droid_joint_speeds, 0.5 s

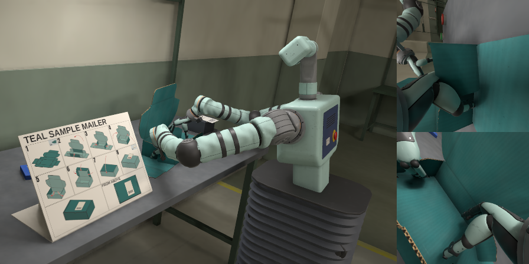R joints 69 19 -41 79 59 -90 59, 622 9 837, 0 0 -100, 92 38 0, 75, tips 13 -5 105, 18 80 107, 3 84 105. L joints 57 58 -52 89 104 -40 -72, 616 185 796, 63 -5 -78, 9 100 0, 0, tips 15 -22 104, 17 -33 102, 4 -31 101. Torso joints 179. Base. Camera -280 1414 1441, 47 -82 -32, -84 -53 14

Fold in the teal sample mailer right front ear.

[-0.08, -0.05, -0.06, -0.13, -0.15, 0.24, -0.10, 0.08, 0.000, 0.000, 0.000, 0.000, 0.000, 0.000, 0.000, 0.000, 0.000, 0.00, 0.00, 0.00, 0.00, 0.00, 0.00, 0.00, 1.00, -0.003, 0.000, 0.000, 0.000, 0.000, 0.000, 0.000, 0.000, 0.000, 0.000, 0.000, 0.000, 0.000]
